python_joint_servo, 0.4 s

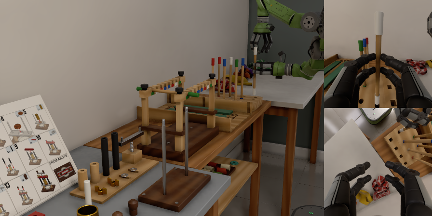R joints 21 -6 80 40 120 151 42, 504 -349 1037, 1 3 -100, 56 83 4, 33, tips 18 -25 146, 18 25 147, -18 24 146, -18 -25 147. L joints -69 -6 50 26 58 84 -3, 475 -172 971, 100 1 0, 1 -100 -1, 6, tips 18 11 146, 18 -11 147, -18 -11 146, -18 11 146. Torso joints 792. Base. Camera -85 1771 1301, 48 -84 -26, -87 -49 -2
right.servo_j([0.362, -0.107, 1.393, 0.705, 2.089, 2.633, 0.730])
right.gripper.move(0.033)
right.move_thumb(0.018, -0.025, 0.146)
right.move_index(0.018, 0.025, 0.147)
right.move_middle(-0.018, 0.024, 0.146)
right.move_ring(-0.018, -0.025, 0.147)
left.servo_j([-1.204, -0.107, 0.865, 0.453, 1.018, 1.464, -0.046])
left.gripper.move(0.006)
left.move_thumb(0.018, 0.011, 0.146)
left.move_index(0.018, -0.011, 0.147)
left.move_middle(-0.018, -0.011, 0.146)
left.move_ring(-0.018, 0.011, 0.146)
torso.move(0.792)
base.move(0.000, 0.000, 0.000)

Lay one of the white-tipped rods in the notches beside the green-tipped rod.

right.servo_j([0.361, -0.108, 1.394, 0.706, 2.089, 2.633, 0.730])
right.move_middle(-0.018, 0.023, 0.147)
right.move_ring(-0.018, -0.024, 0.147)
left.servo_j([-1.104, -0.455, 1.215, 0.654, 1.297, 1.292, -0.263])
left.gripper.move(0.000)
left.move_thumb(0.018, -0.001, 0.141)
left.move_index(0.018, 0.008, 0.138)
left.move_middle(-0.018, 0.006, 0.139)
left.move_ring(-0.018, -0.006, 0.138)
